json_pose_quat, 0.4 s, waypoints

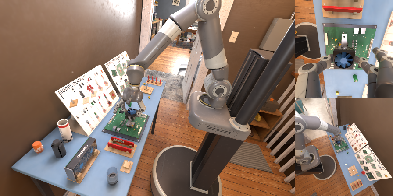R 491 134 118, 3 -1 -100, 100 -1 3, 52, tips 0 -39 176, 30 94 176, 0 36 178, -30 94 176. Base. Camera 283 764 672, 16 -82 -55, -96 -26 11
{"arm": {"position": [0.491, 0.134, 0.118], "rotation": [0.013, 0.710, 0.704, 0.010], "gripper": 0.052, "thumb": [0.000, -0.039, 0.176], "index": [0.030, 0.094, 0.176], "middle": [0.000, 0.036, 0.178], "ring": [-0.030, 0.094, 0.176]}, "base": [0.000, 0.000, 0.000]}

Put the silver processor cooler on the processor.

{"arm": {"position": [0.490, 0.142, 0.101], "rotation": [0.012, 0.709, 0.705, 0.011], "gripper": 0.037, "thumb": [0.000, -0.020, 0.171], "middle": [0.000, 0.008, 0.169]}}
